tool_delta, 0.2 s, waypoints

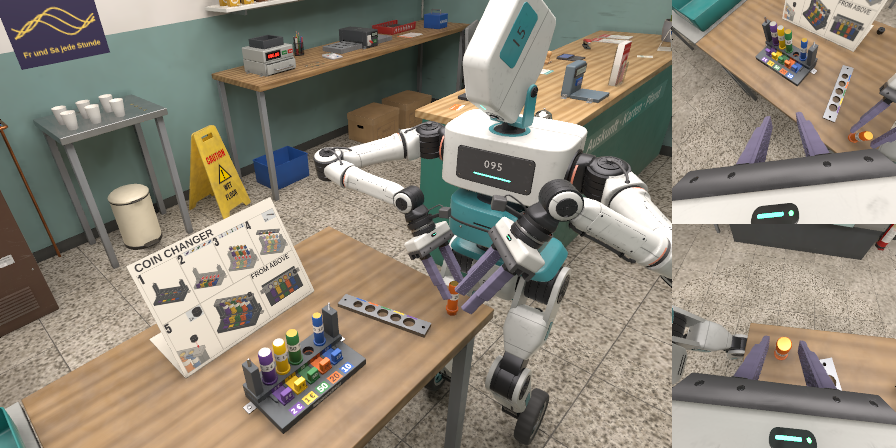R 254 794 931, 40 80 -44, -74 0 -67, 54. L 222 632 712, -58 82 -2, -2 1 100, 45. Base. Camera 878, -3 53 85, 100 6 0

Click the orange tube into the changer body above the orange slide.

R500499505499500501500 L500500500500500500500 B500500500
